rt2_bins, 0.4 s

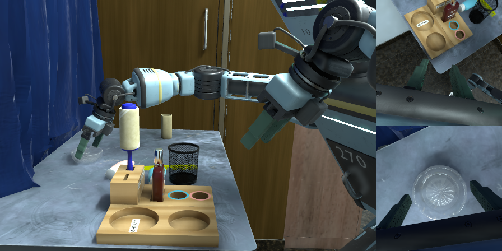R 739 -495 37, 38 -19 -91, -43 -90 1, 110. L 455 106 227, 30 -51 -80, -86 -51 0, 42. Base. Camera 712 589 373, -26 -94 -24, -96 27 3

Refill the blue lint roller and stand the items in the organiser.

0 128 128 128 128 128 128 35 128 128 128 128 128 128 158 128 128 128
